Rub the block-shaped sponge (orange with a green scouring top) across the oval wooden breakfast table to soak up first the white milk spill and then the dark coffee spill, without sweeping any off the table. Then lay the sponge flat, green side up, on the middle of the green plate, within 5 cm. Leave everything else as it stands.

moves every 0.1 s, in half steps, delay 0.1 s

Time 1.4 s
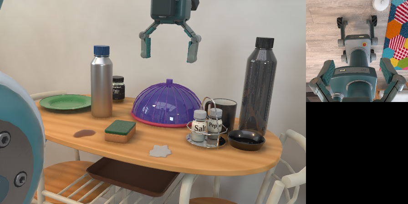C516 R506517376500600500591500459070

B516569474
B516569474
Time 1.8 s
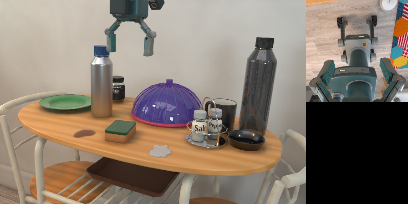C516 R489517392500600500588500452070

B515564475
B514561476
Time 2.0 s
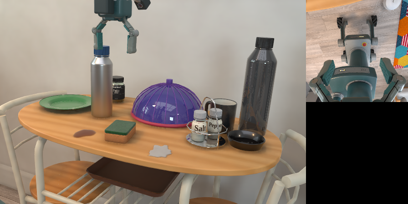C516 R481517400500600500586500449070

B514558478
B513553480
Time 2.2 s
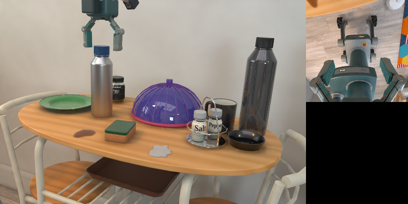C516 R474517407500600500584500446070

B511548482
B510542484
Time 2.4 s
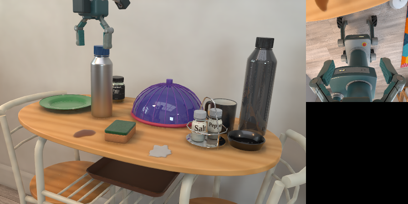C516 R468517414500600500582500443070

B508536486
B507530488
